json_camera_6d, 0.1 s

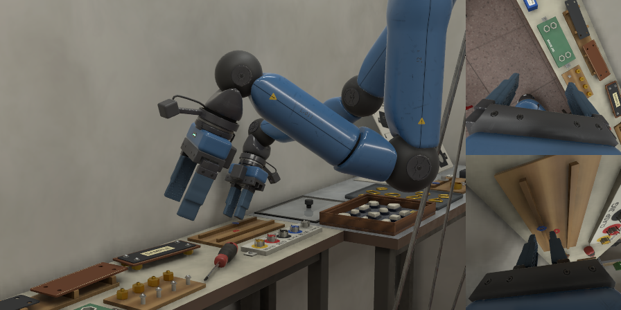R 3 146 1960, -33 92 -23, 74 10 -66, 26. L -83 74 1246, -41 90 10, -27 -23 93, 94. Base. Camera 504, -1 -99 -16
{"right": {"position": [0.003, 0.146, 1.960], "rotation": [0.580, 0.390, 0.716, 0.745, 0.103, -0.659], "gripper": 0.026}, "left": {"position": [-0.083, 0.074, 1.246], "rotation": [-0.869, -0.358, -0.340, -0.271, -0.230, 0.935], "gripper": 0.094}, "base": [0.000, 0.000, 0.000]}

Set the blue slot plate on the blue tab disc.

{"right": {"position": [0.003, 0.151, 1.961], "rotation": [0.579, 0.386, 0.719, 0.748, 0.102, -0.656], "gripper": 0.026}, "left": {"position": [-0.083, 0.074, 1.246], "rotation": [-0.869, -0.358, -0.340, -0.271, -0.230, 0.935], "gripper": 0.094}, "base": [0.000, 0.000, 0.000]}
